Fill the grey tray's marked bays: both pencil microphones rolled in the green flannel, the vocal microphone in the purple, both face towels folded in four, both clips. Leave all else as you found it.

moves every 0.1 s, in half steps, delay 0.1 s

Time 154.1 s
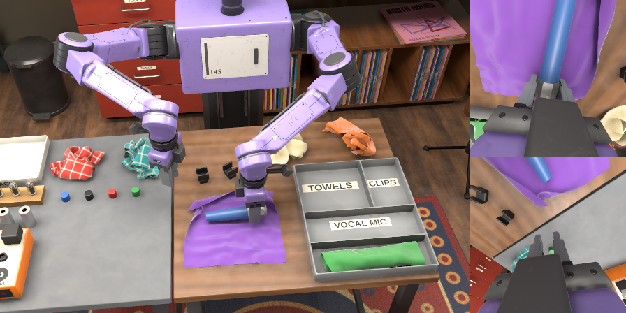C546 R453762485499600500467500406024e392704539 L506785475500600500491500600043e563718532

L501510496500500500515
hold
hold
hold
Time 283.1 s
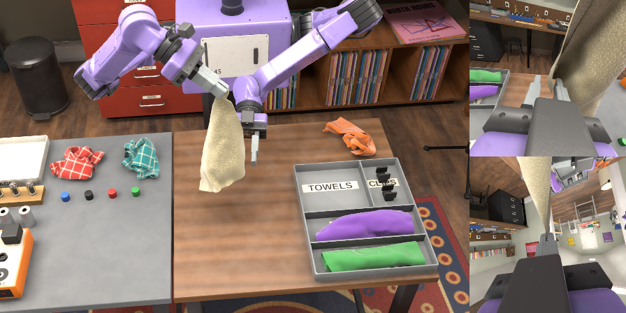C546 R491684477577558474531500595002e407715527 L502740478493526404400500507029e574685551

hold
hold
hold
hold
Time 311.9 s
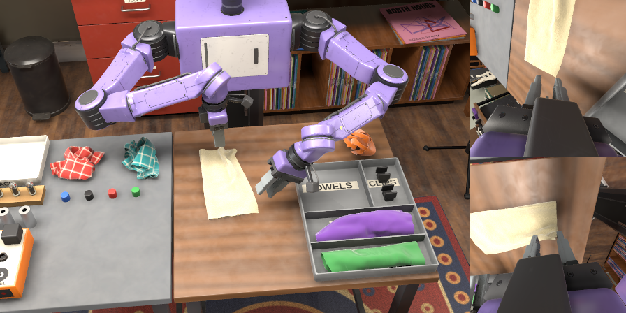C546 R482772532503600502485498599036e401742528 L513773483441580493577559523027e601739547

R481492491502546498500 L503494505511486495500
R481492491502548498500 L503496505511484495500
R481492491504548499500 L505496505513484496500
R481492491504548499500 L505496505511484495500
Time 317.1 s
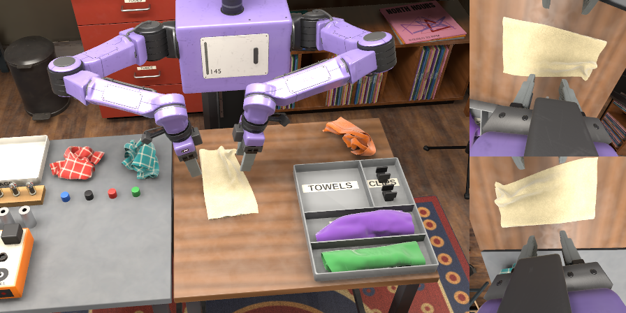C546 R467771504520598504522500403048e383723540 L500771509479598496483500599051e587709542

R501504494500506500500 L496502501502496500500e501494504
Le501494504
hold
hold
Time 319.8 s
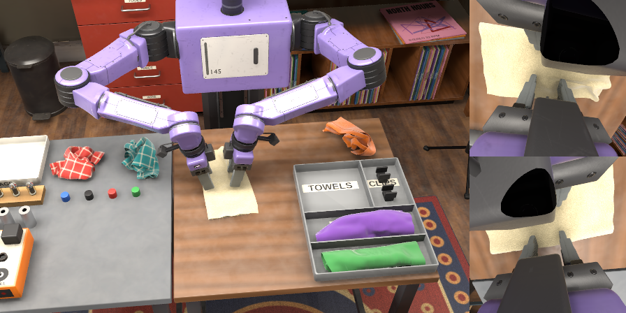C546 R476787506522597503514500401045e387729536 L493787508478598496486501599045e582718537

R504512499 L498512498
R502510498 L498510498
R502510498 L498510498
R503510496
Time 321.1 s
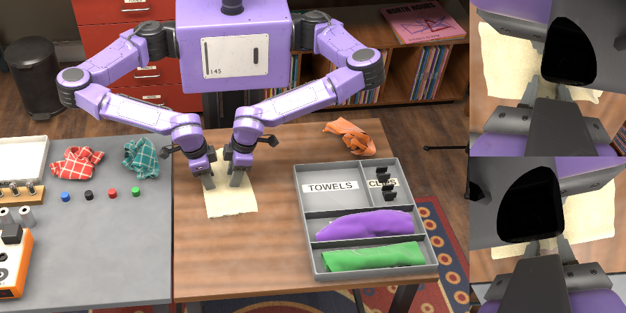C546 R477789506522597503514500401037e388729535 L492788508478598497486500599036e581718537

hold
R501510496500500500495 L500510498500500500496
hold
hold
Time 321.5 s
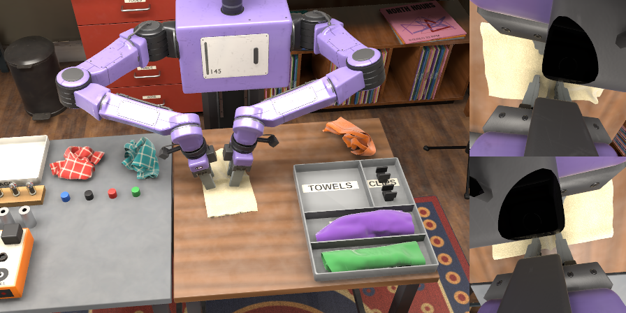C546 R477789506523597503514500401032e388729536 L492788508478598497486500599032e581718537

hold
R501510496502500500496 L499510496502500500496
hold
hold
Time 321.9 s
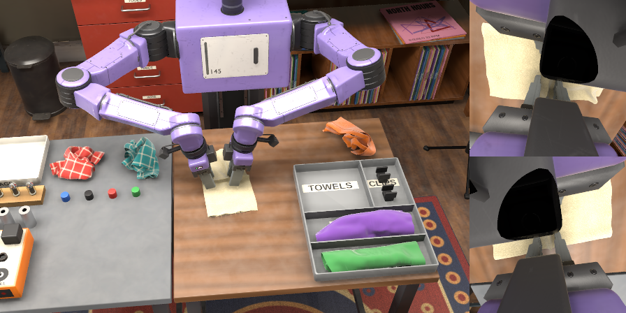C546 R477789506523597503514500401028e388729536 L492788508478598496486501599029e581718537

R501510496500500500500
R501510496500500500496 L501510496500500500495
hold
hold
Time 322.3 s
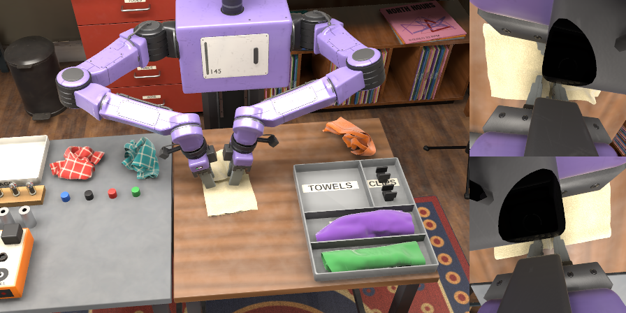C546 R477789506523597503514500401024e388729535 L492788508478598497486500599024e581718537

hold
R501510496500500500495 L500512498500500500496
hold
hold
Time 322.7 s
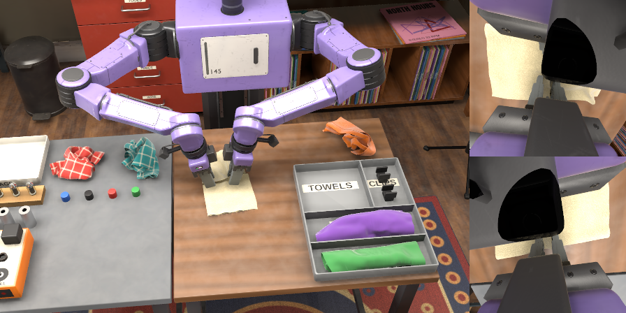C546 R477789506523597503514500401020e388729535 L492788508478597496486501599020e581718537

L501510496
R501510496502500500496 L501510496502500500496
hold
L499512496
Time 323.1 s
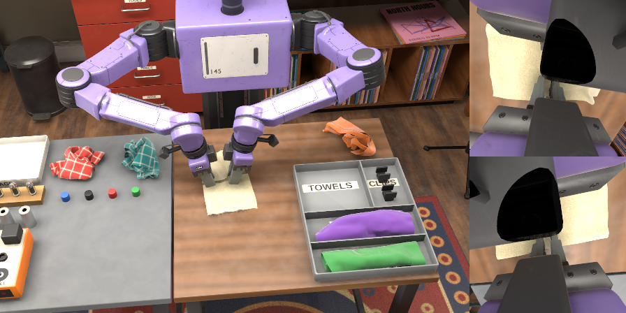C546 R477789506523597503514500401016e388729535 L492788508478597496486501599016e581718537

hold
R499510496500500500495 L501510496500500500495
hold
L500512498
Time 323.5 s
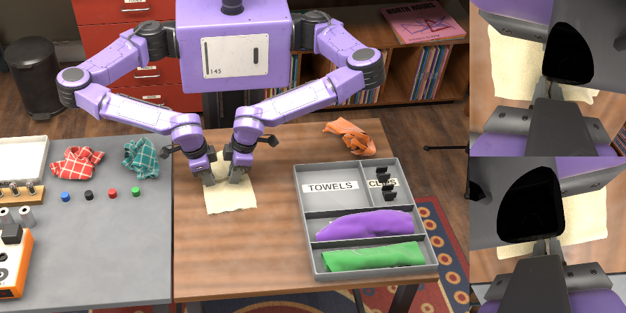C546 R477789506522597503514500401012e388729535 L492788508478597496486501599012e581718537

hold
R501510496502500500497 L500510498502502498497
L500510498502502498505
L500512498502500500509
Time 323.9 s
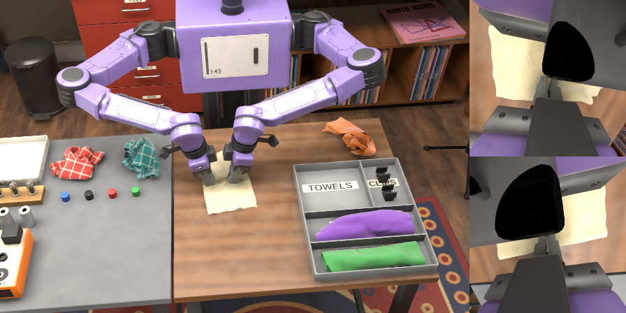C546 R477789506523597503514500401008e388729535 L492788508478597496486501599008e581718537

R501510496500500500500 L500512498502500500500
R501510496500500500497 L500510498502500500497
hold
R498510498500500500503
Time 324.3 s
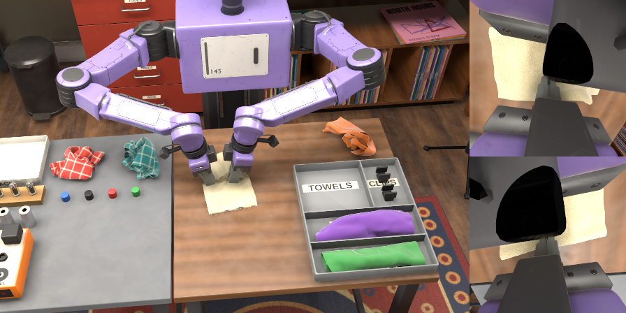C546 R477789506523597503514500401004e388729535 L492788508478597496486501599005e581718537

R501504496 L501504496
hold
L501504496500500500500
hold
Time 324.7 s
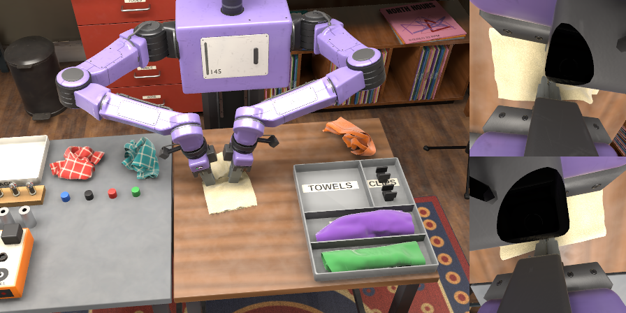C546 R477789506523597503514500401005e388729535 L492788508478597497487500599004e581718537

hold
R501504496500500500497 L501504496500500500497
hold
hold
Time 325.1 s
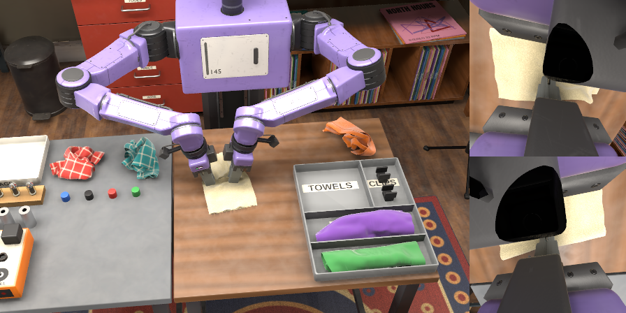C546 R477789506523597503514500401004e388729535 L492788508478597496487501599004e581718537

L500506498500500500504
hold
R500504498502500500504
hold
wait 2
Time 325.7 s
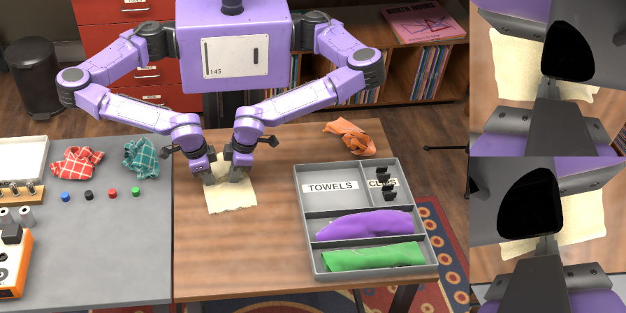C546 R477789506523597503513500401004e388729535 L492788508478597496487501599004e581718537

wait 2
R501496496 L500496498
R501486496 L500486498
R501468496 L500468498
R500454498 L500454498502500500500
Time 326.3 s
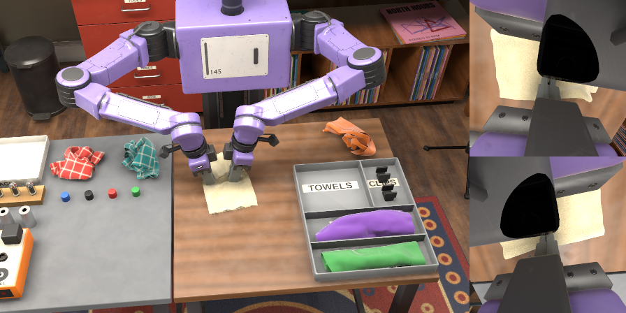C546 R477787506523597504513501401004e388729535 L492787508478597496487501599004e581717537

R498442498498500502500 L500444498e505466511
R500440498 L500440498e504464513
R503440496 L503440496e506466513
R507442495498500500500 L506442497498500498500
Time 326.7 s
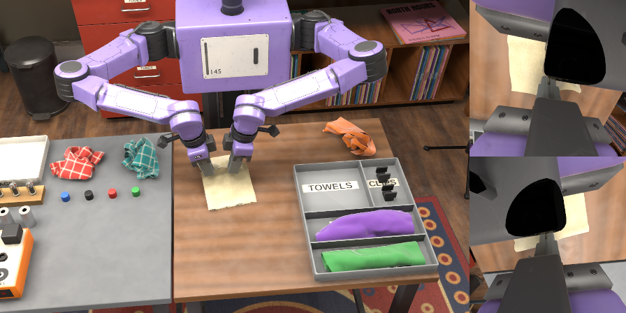C546 R477777506522597502513499401004e388724536 L492777508477597497487500599004e582713538

R513440492496500499500e504472503 L513440494496500497500
R519440491494500499500 L519440493496500497500
R526440489494500499500 L526440489494500499500
R532444488492500499500 L532442488492502499500
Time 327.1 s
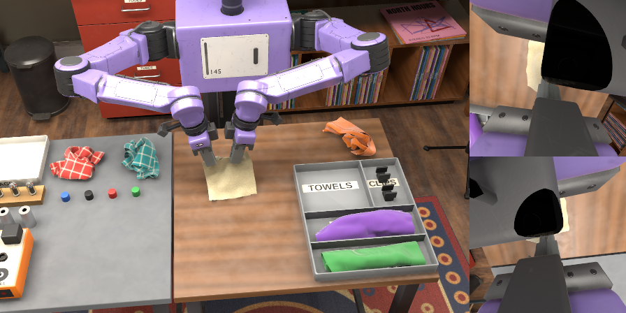C546 R479767505523597500513497401004e389720536 L495767507478598495487502599004e583708540

R536448487492500499500 L536448487492502499500
R538456487490500499500 L538456485492502499500e532478529
R538466485492502499500 L538466485492500499500e535486527
R540474485492502499500 L541476483492500499500
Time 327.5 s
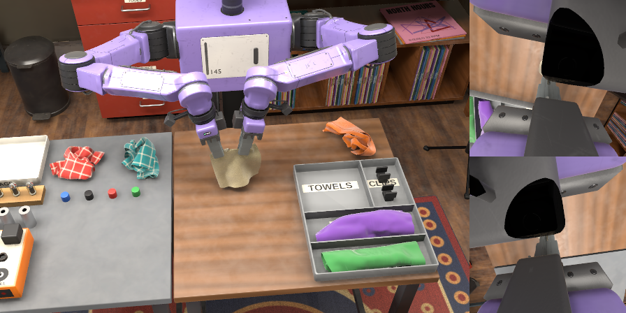C546 R485758503523597495513492401004e394714534 L501758505478597491487507599004e587704544

R545480484492502499500 L545480484490500499500
R549484482490500499500 L551482483490502499500
R555486481490500499500e540482485 L555484481490502497500
R559486482490502499500e544480486 L559486480492502497500
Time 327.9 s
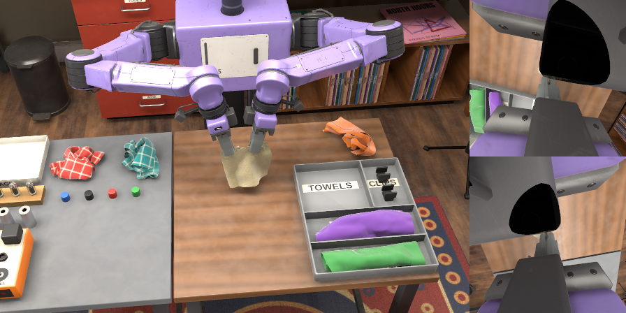C546 R492754501524597490512487402004e400711531 L508754503479597485488513598004e593704548

R563488480490502499500e549484484 L563488480492500497500
R565488479490502499500 L565490479492500499500
R565490479490500499500 L565490479490500499500
R565490479490502499500 L568490477490502499500e547512541
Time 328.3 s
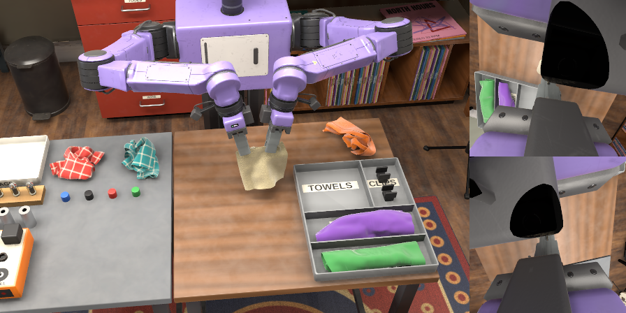C546 R503751498524596485511482402004e409709528 L519751500480596481488517598004e600705553

R566492477490502499500 L565492479490502499500e545514540
R566494477490502499500 L566494477490502499500e543514540
R564496476490500499500 L564496476492500497500e541512540
R562498478490500499500 L562498478492500497500
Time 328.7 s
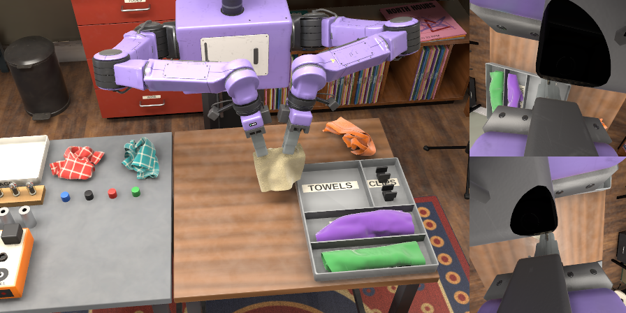C546 R514749495525595480510477403004e419708526 L530749497480595475490523597004e606707558

R558500478490500499500 L558500478492500499500
R556502477490502499500 L556502477492502499500
R556504477490502499500e548492500 L556502477492502499500
R558506478490502499500e550496501 L558504478490502499500
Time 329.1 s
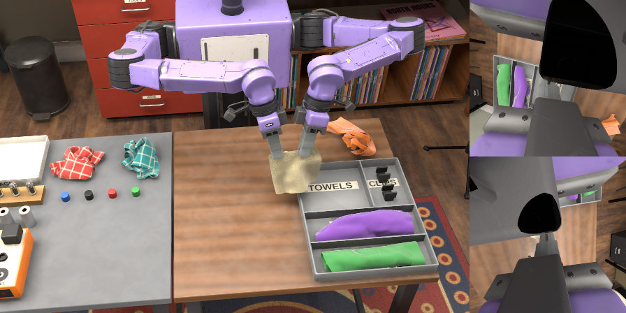C546 R524749492525593475510471405004e428707525 L540749493480594471490528596004e611710562

R560506476490500499500e554498501 L560506476490500499500
R560508474490500499500e554498503 L560506474490500499500
R560508474490500499500 L560506474490500499500
R558508474490502499500 L560508474492500499500
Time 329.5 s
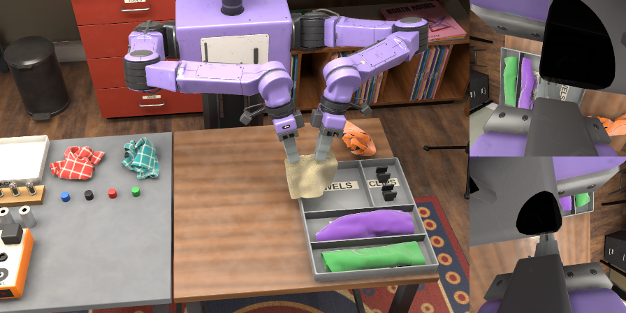C546 R533749489525592470509467406004e438708525 L548749490480592466491532594004e615713567

R556508473490502499500 L556508475492500499500
R554508473490502499500 L554508477492502499500
R550510474 L550508476492502497500
R545508478492500499500 L545508478492500497500
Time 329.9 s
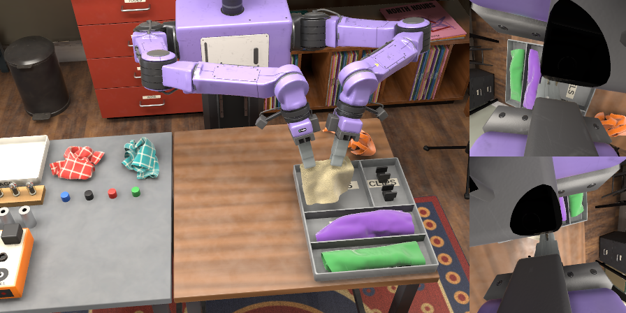C546 R542750485525590465508462408004e448709526 L558750486481590462491537593004e618716571

R539508481e535502511 L539508481494500499500
R533508482494500499500e531502508 L532508484494500499500
R524506485 L524506487
R518506488496502499500 L517504490
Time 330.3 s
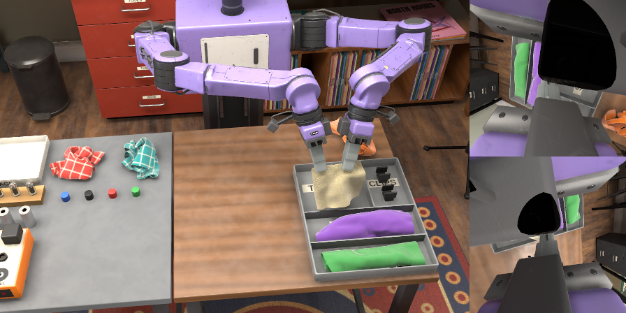C546 R550751482526589462508459409004e456711528 L565751483481589458492541591004e620718573

hold
hold
hold
R501502496
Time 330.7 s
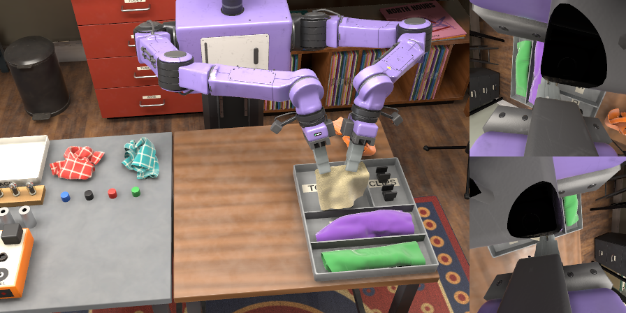C546 R551751481526588461507458410004e458711528 L567751483481589458492541591004e620718574

hold
hold
hold
hold
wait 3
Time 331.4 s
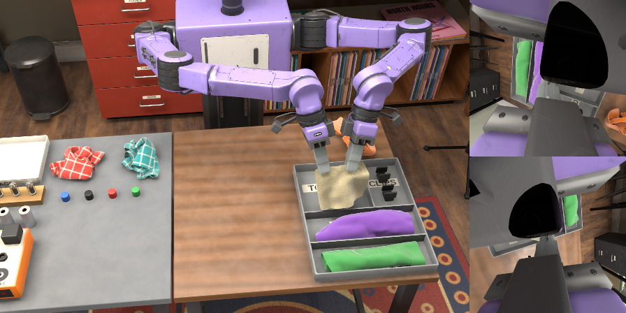C546 R551751481526588461507458410004e458711528 L567751483481589458492541591004e620718574

hold
hold
R500502500502500500500 L500502502
R499500506 L501502508502500500500
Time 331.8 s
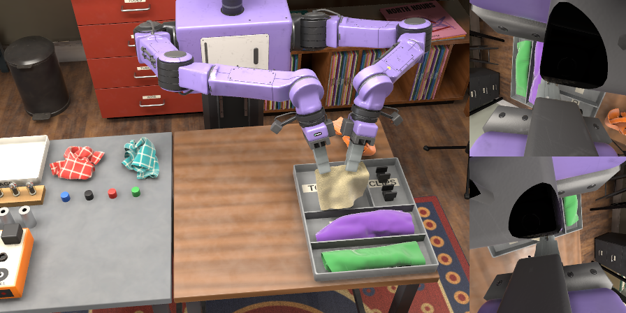C546 R551751481526588461507458410004e458711528 L567751483481589458492541591004e620718574

R500500518506500501500 L500500518506500501500
R498498528510500501500 L498498528510500501500
R497498538514500502500 L495496538512500500500
R496498544516500502500 L494496546514500500500
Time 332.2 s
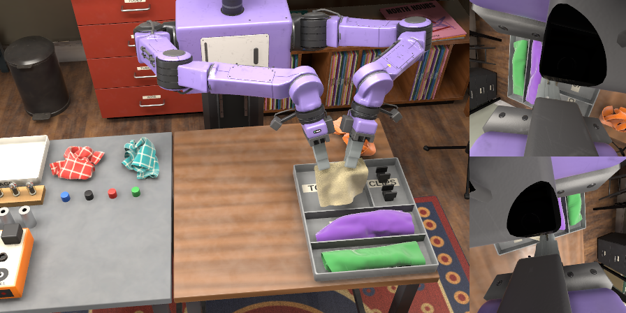C546 R551751485526590464508461408004e458710528 L567751486481590461492538592004e621718575

R495498550518500502500e484482502 L493496552516500500500
R495496554518500502500e484484500 L492496555518500502500
R494498558518500502500 L494498556520500503500e512504530
R494498558518498502500 L494498556520502503500e510504528
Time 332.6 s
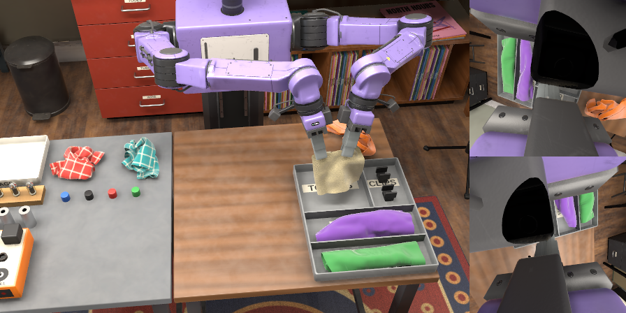C546 R550750494525593473508470405004e456709528 L566750495480593469492530595004e622717578

R494502556518498502500 L495500554518502500500e510506528
R495502554518500502500 L495502554518502500500
R496506558518500502500 L494506558518500500500
R496508562518500502500 L494508562518500502500
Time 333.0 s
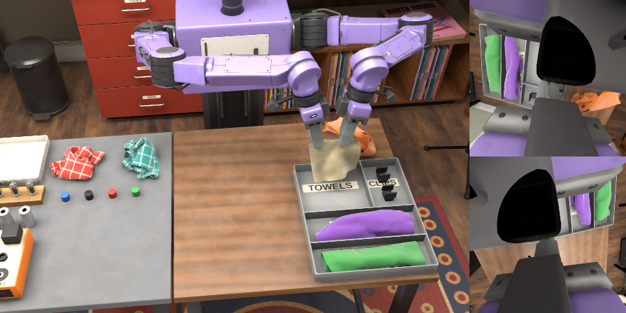C546 R549749504524595482508480402004e454708528 L565749505479596479492520598004e623718580

R496510562518500502500 L493510564518500502500
R496512558518500500500 L494512560518500502500
R496514546518500500500e490496499 L496514546516500500500
R498520532516500500500e495504495 L498520530516500500500
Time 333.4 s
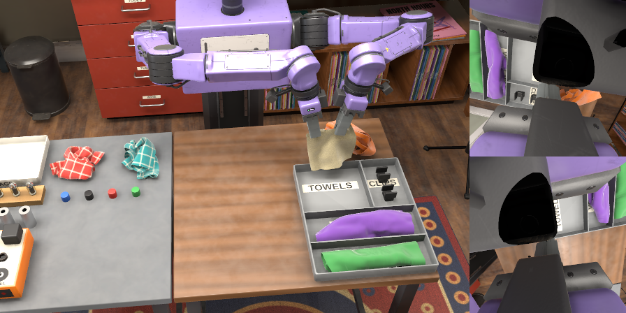C546 R548751515523597492509490401004e453706528 L564750516478597488492511599004e624719585

R498532516514500502500e497512494 L498532516514500500500
R501546506514500502500 L499546506514500502500
R500552500 L500552500510500501500
R501550492506500501500 L501548492
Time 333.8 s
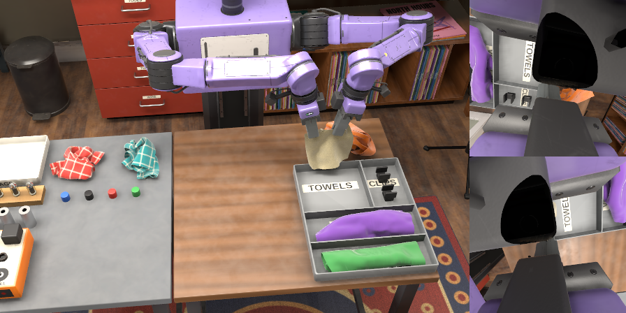C546 R548756518522597500508498400004e452709527 L563756520478597496492502600004e625719585

R503540480 L501540480
R503534466502500500500 L501534466502500500500
R504530452 L504530452
R506528444e508518499 L506528444
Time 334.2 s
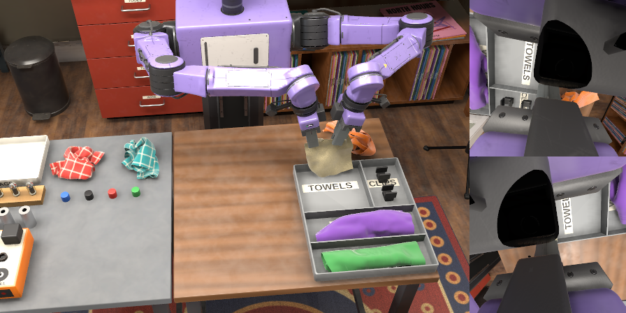C546 R548762515522598502509500400004e453713526 L564762516478597498492500600004e624720583

R506530444e508520499 L506528444
R505530448e508518499 L503530448
R505530450500500498500e506516499 L504530452e494508481
R504532452 L502532454498500498500
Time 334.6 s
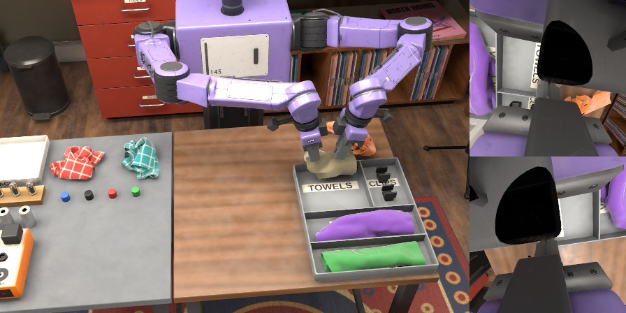C546 R549767506522597502509500400004e456718525 L564767508478597498492500600004e622720577

R504534452501500496500 L504534454
R504534454 L504534454501500496500
R504534456499500496500 L504532456
R504532456499500496500 L504532458501500496500
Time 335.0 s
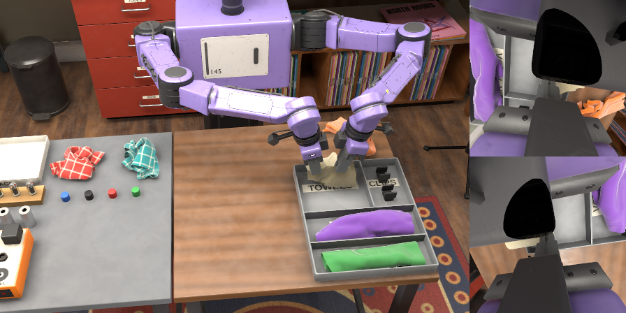C546 R549772499524597503509500400004e458722525 L565772500479598498492500600004e620721572

R506534458501500496500 L504534458
R506532458 L504534458501500496500
R506534458503500496500 L503536460
R506536456 L503536460
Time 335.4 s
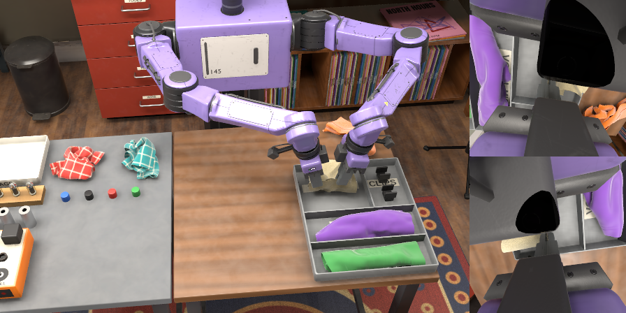C546 R550777493526597503509500400004e460726526 L566776495481598498492500600004e617722566

R506534458501500496500 L503534462502500498500
R507532463501500496500 L505532464503500496500
R506524469 L502524472
R505518475 L501518480
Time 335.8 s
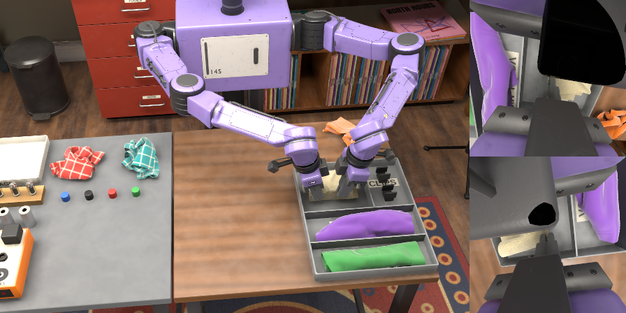C546 R550782487528596503509501400004e464730528 L566782488482598500492499600004e613723561

R504510482500500498500 L502512488
hold
hold
hold
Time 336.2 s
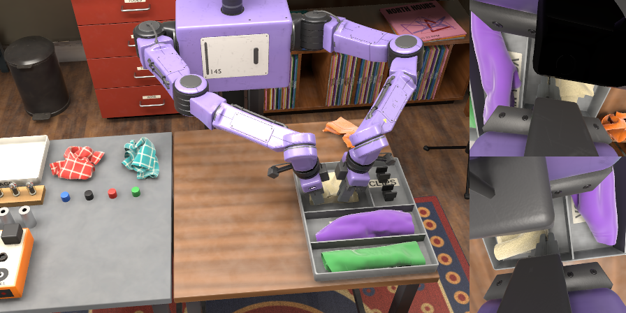C546 R551784485529596504509501400004e466731529 L566784486483598500492499600004e612723559

R503504494502502500512 L501502496500500500513
hold
R505504493 L501502494
R505502493500500500500
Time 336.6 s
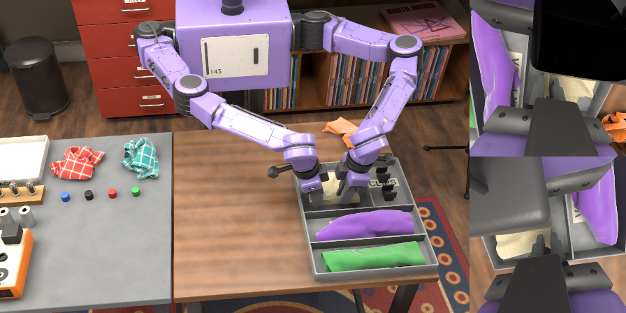C546 R551784485529596504508502400016e466731529 L566784486483598500492499600017e612723559

hold
R505502493 L499504496
L499504496
hold
hold
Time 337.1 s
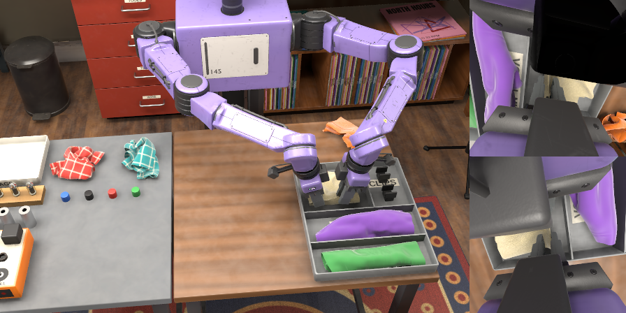C546 R551784484529596504508501400016e467731529 L566784486483598499492499600017e612723559

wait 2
R504498484498500500500 L500500488
R503494476496500499500 L501494480498500500500
R502488474494500501500e492490497 L501488476494500499500
R501482478492500501500 L503484480492500501500
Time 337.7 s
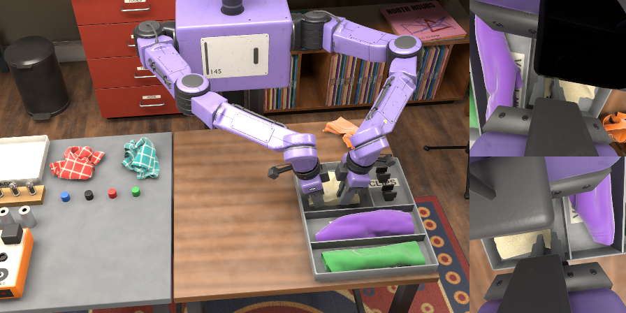C546 R551784483529596503508501400016e468731529 L566783485483598499492499600017e611723558

R502476484490500501500 L502478486490500501500
R500470488490500501500 L503472492490500501500
R499468492490500501500 L505468495492500501500e520494529
R499468492492500501500 L505468495492500501500
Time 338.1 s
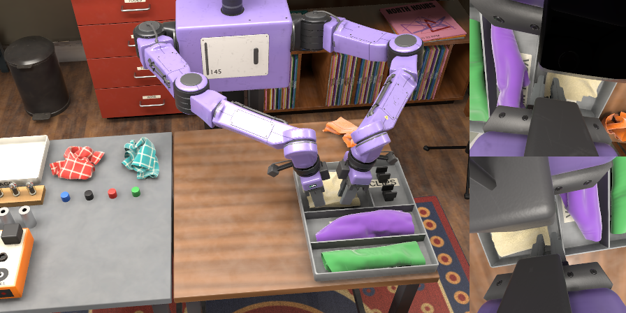C546 R550780481529596499508496400016e467729529 L567780482482598495492504600017e612722559

R499470494494500501500 L505470495494500501500
R499472494494500501500 L505472497494500501500
R497472495 L504472499494500501500
R494472497496500499500 L504472501496500501500
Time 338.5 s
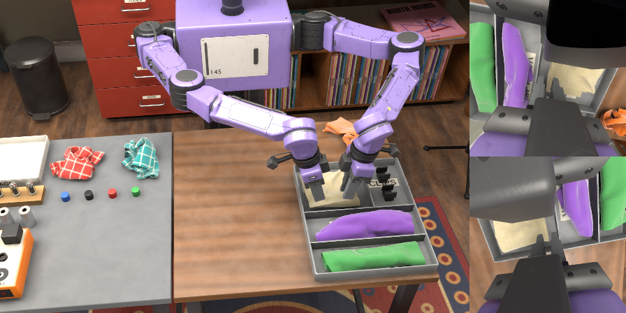C546 R550775481528596494508491401016e464726528 L567774482482598490492509599017e613721561

R492472499496500499500 L506472501496500501500
R492472501496500499503 L506472503496500501500
R490472501496500499500 L508474503496500501500
R492472503496500499500 L505474505496500501503
